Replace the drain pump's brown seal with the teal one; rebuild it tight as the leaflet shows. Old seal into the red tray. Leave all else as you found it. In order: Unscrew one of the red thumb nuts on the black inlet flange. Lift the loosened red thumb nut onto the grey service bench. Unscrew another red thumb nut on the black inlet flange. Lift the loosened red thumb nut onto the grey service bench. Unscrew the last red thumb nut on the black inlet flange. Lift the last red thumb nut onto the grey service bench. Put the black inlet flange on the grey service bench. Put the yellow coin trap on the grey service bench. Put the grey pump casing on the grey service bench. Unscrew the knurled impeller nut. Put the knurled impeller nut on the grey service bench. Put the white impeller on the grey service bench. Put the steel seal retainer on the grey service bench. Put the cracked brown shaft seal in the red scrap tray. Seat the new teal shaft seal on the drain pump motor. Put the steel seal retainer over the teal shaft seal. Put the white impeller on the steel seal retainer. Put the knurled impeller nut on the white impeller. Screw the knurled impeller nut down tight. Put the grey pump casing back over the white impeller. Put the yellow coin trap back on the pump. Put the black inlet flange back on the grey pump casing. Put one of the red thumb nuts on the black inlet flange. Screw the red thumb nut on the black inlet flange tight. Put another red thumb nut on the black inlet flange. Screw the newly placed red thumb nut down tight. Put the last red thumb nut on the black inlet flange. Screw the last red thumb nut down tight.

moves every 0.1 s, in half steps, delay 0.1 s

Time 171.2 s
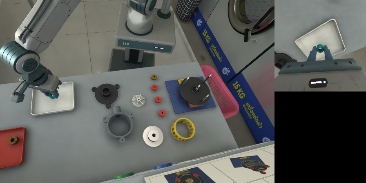C562 R433649319501600501402501520026e482558384

R597460508500492500500
R605466508502492500500
R607468508502492500500
R607470508500492500500
R607472508500492500500
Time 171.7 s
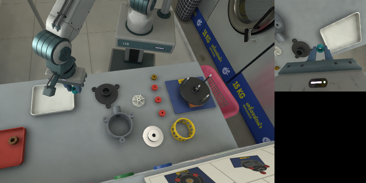C562 R459638320501600501401500513026e496545392

R607474508500490498500
R609476508500490498500
R606476510500492498500
R607476508500492500500
R607478508500492500500
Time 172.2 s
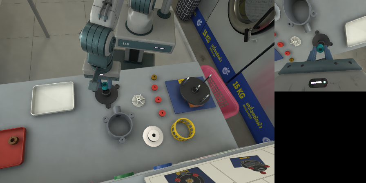C562 R490631323501600501400501505026e511536401

R609480508500492500500
R609480508502492498500
R609480508500490498500
R607482508500490500500
R609482508500492500500
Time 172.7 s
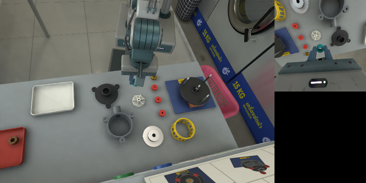C562 R519625325501600501400501496026e520533406

R609484507500492500500
R609484508500492498500
R609486508500492498500
R609488508500492500500
R609490508500490500500
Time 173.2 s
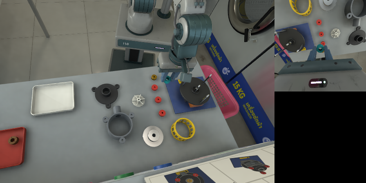C562 R545622327501600501401501490026e525533407

R609490508500490500500
R603496507500492498500
R595502507500494498500
R573510504498494500500
R552516504
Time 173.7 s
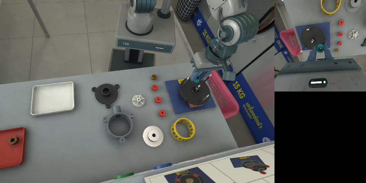C562 R573620329501600501402501482026e533536403

R528524502500498498500
R510530500
R500532500
R500528500
R500516502
